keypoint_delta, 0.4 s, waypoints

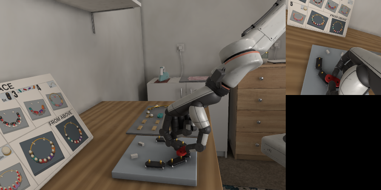R 93 289 536, -11 97 -22, -79 5 61, 7, tips 25 45 155, 25 84 157, 9 63 89, -15 60 80, -31 59 72. Base. Camera 334, -1 22 98, 100 6 0

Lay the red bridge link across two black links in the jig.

R500508501495500504506499495t501507497i501494498m500500501r500500500l501500500 B500500500
